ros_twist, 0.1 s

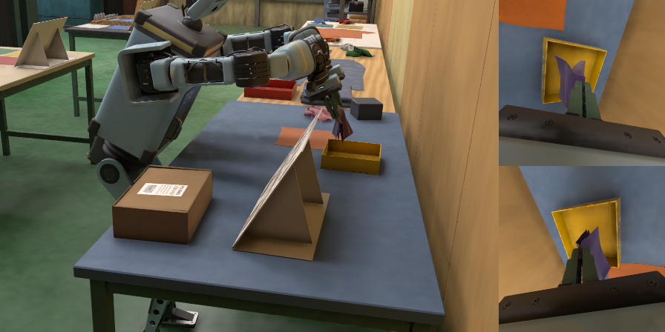R 614 -63 178, 47 4 -88, -88 4 -47, 5. L 619 28 193, 47 -3 -88, 88 -5 47, 2. Base. Camera 646 -1947 662, -15 93 -34, 98 18 3

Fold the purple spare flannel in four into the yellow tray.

right_twist: {linear: {x: 0.127, y: -0.010, z: -0.005}, angular: {x: -0.08, y: -0.32, z: -0.04}}
right_gripper: {position: 0.007}
left_twist: {linear: {x: 0.123, y: -0.008, z: -0.006}, angular: {x: -0.03, y: -0.32, z: 0.00}}
left_gripper: {position: 0.004}
cmd_vel: {linear: {x: 0.000, y: 0.000}, angular: {z: 0.00}}
